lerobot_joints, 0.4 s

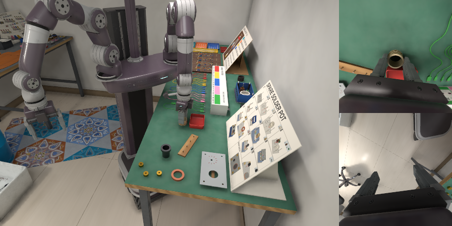R joints 60 13 38 96 0 33 -60, 239 -500 939, 0 0 -100, 0 100 0, 94. L joints -22 19 47 107 -2 7 64, 320 85 837, 0 0 -100, -65 76 0, 43. Torso joints 722. Base. Camera 1022 -396 1482, -70 40 -58, 50 87 0
{"right_j1.pos": 60.2, "right_j2.pos": 13.0, "right_j3.pos": 38.3, "right_j4.pos": 95.7, "right_j5.pos": -0.1, "right_j6.pos": 33.0, "right_j7.pos": -60.1, "right_grip.pos": 100, "left_j1.pos": -21.7, "left_j2.pos": 19.4, "left_j3.pos": 47.2, "left_j4.pos": 106.7, "left_j5.pos": -2.0, "left_j6.pos": 6.6, "left_j7.pos": 64.2, "left_grip.pos": 46, "t1.pos": 721.6, "forward.pos": 0.0, "left.pos": 0.0, "turn_left.pos": 0.0}

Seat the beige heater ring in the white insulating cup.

{"right_j1.pos": 60.1, "right_j2.pos": 13.0, "right_j3.pos": 38.3, "right_j4.pos": 95.8, "right_j5.pos": -0.1, "right_j6.pos": 33.0, "right_j7.pos": -60.0, "right_grip.pos": 100, "left_j1.pos": -19.3, "left_j2.pos": 6.8, "left_j3.pos": 40.8, "left_j4.pos": 115.0, "left_j5.pos": -0.7, "left_j6.pos": 17.3, "left_j7.pos": 60.4, "left_grip.pos": 43, "t1.pos": 721.7, "forward.pos": 0.0, "left.pos": 0.0, "turn_left.pos": 0.0}
